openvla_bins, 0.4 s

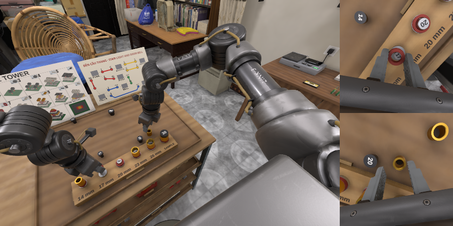R -106 64 666, -20 63 75, 39 -65 65, 39. L -269 204 518, 11 56 82, 85 37 -37, 28. Base. Camera 596, 0 -71 -71

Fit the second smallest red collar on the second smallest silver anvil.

128 128 131 128 127 127 90 129 130 128 129 128 128 3 128 128 128
